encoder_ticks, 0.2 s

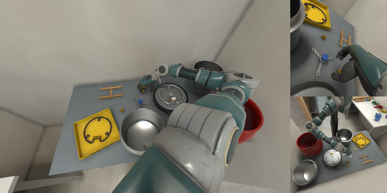R joints -33 68 17 104 91 -48 -42, 393 -396 136, -1 -1 -100, 79 61 -1, 50, tips 15 15 124, 24 79 125, 7 80 125, -10 40 66, -21 40 60. Torso joints 774. Base. Head -48 56. Camera 99 -59 733, 37 -41 -83, -74 -67 0
1673,2820,2239,3227,3081,1503,1565,50,15,15,124,24,79,125,7,80,125,-10,40,66,-21,40,60,774,0,0,2048,1502,2685

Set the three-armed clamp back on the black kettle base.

1889,2820,2038,3151,3182,1389,1304,50,15,15,124,24,79,125,7,80,125,-10,41,66,-21,40,59,774,0,0,2048,1502,2685
